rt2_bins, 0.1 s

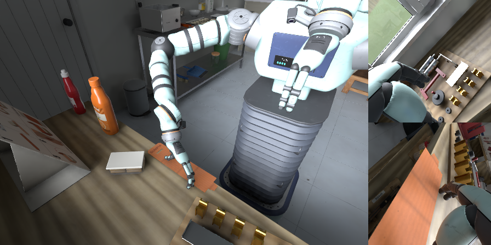R 572 -179 720, 29 -8 -95, 28 96 1, 81, tips 13 -31 89, 19 110 89, 3 111 91. L 464 53 1051, 0 0 -100, -100 0 0, 81, tips 13 10 103, 18 -89 104, 3 -90 105. Camera 870 89 1258, -61 -48 -63, -61 79 -2

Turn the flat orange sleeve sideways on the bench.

0 128 128 129 128 128 128 0 128 128 128 128 128 128 128 128 128 128 128 128 128 128 128 0 128 128 128 128 128 128 128 128 128
